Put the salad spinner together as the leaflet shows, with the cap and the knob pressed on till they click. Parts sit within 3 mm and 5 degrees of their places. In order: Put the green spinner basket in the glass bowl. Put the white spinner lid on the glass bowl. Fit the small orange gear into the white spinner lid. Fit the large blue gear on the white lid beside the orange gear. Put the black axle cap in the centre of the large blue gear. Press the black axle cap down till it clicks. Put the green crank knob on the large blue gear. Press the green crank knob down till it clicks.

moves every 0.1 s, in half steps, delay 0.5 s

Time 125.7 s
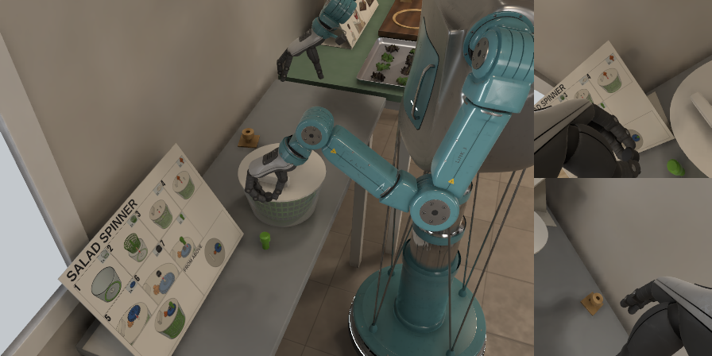C542 R518695580501600500400501507094t515492624i524601626m506601625e577624640 L493700466500600500600500493012t515467624i524440625m506441624e575686438

L530504608e459480541
L527514600e481492556
L518524571
L508530539502500501500
L505522512
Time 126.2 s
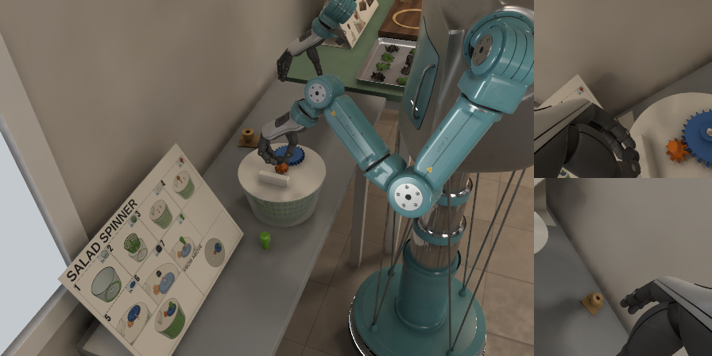C542 R518695580501600500400501507094t515492624i524601626m506601625e577624640 L500698495500600499600500493012t515467624i524440625m506441624e566683443

hold
hold
hold
L497510501
L498520499
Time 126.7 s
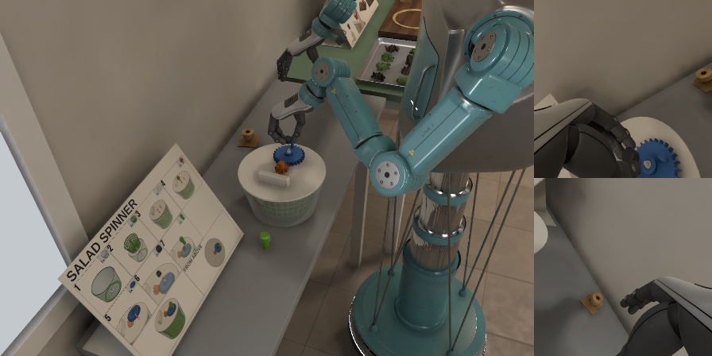C542 R518695581501600500400501507094t515492624i524601626m506601625e577624640 L505702516500600500600500493012t515467624i524440625m506441624e562681454

L500522500498500499500
L500518500t500488497
L500516500
L500514500
L500508500
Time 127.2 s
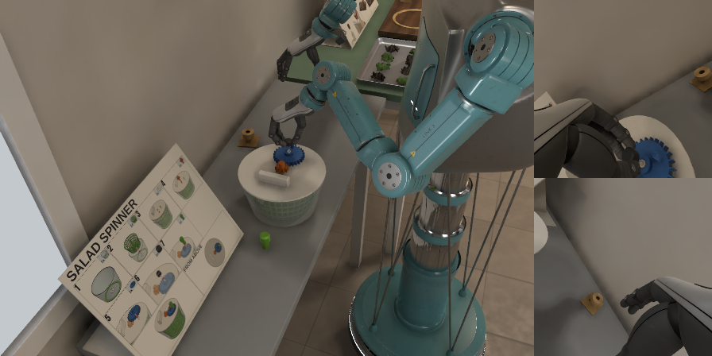C542 R518695580501600500400501507094t515492624i524601626m506601625e577624640 L505704516500600500600500493012t515467624i524440625m506441624e563682454

Lt502487496
hold
hold
Lt501493498i499504499m500503499
Lt499500500i500501500m500501500
